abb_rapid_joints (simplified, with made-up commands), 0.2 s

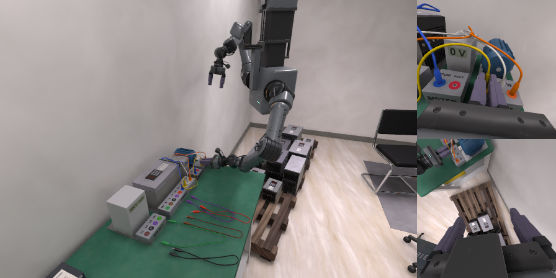R joints -1 141 47 138 -53 48 146, 313 -185 483, 18 5 -98, 61 -79 7, 94. L joints 44 50 -113 105 52 -13 -129, 465 128 72, 83 -52 -21, -53 -85 0, 10. Torso joints 511. Base. Camera 605 1297 817, -14 -88 -45, -99 17 -2
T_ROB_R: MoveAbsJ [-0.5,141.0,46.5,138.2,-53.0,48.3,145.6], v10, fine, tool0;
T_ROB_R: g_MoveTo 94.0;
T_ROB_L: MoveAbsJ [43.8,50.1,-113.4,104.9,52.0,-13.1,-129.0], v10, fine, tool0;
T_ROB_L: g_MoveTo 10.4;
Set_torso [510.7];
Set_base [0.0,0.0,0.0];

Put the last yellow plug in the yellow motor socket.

T_ROB_R: MoveAbsJ [-0.5,141.0,46.6,138.3,-52.9,48.4,145.7], v10, fine, tool0;
T_ROB_L: MoveAbsJ [43.7,50.4,-113.7,105.2,51.8,-13.3,-129.1], v20, fine, tool0;
T_ROB_L: g_MoveTo 0.1;
Set_base [0.0,0.1,0.0];
